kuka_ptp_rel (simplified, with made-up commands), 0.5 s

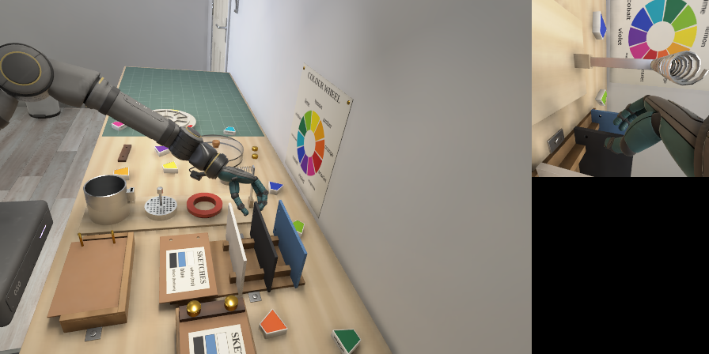R joints -46 48 -40 87 -63 24 58, 647 36 884, 24 -69 -68, 97 17 16, 23, tips 13 21 105, 18 57 106, 4 57 105. Torso joints 468. Base. Camera 469 -517 1350, 28 79 -54, 96 -26 13

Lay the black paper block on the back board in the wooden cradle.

PTP_REL {A1 4.11, A2 1.43, A3 3.70, A4 -3.37, A5 4.02, A6 3.03, A7 -5.05}
GRIP(5.9)
SET_thumb({thumb_x 0.0, thumb_y 9.7, thumb_z 0.2})
SET_index({index_x 0.0, index_y -9.7, index_z 0.1})
SET_middle({middle_x 0.0, middle_y -7.6, middle_z 0.1})
